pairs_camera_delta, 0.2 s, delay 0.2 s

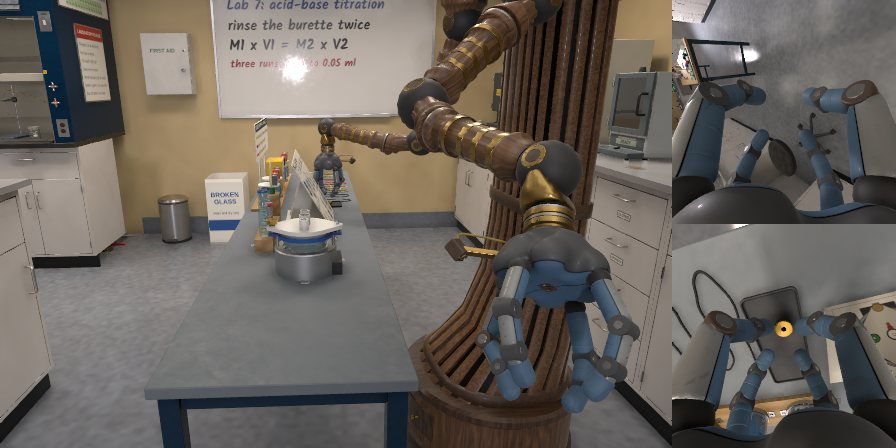R -33 -141 2107, 1 96 28, -83 17 -53, 45, tips 0 -32 178, 33 0 179, 0 32 178, -33 0 179. L 224 167 498, -22 84 -49, -61 27 74, 70, tips 0 45 179, 45 0 179, 0 -45 179, -45 0 179. Base. Camera 522, -1 -96 -28

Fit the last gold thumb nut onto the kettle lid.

R: position x=+0 y=+30 z=+9 rotation rx=+0.0 ry=-6.5 rz=-2.1 grip=-11 thumb thumb_x=+0 thumb_y=+6 thumb_z=-1 index index_x=-9 index_y=+0 index_z=-3 middle middle_x=+0 middle_y=-8 middle_z=-3 ring ring_x=+9 ring_y=+0 ring_z=-3 | L: position x=+0 y=+0 z=+0 grip=+1 thumb thumb_x=+0 thumb_y=+0 thumb_z=+0 index index_x=+1 index_y=+0 index_z=+0 middle middle_x=+0 middle_y=+0 middle_z=+0 ring ring_x=+0 ring_y=+0 ring_z=+0 | base forward=+0 left=+0 turn_left=+0.0
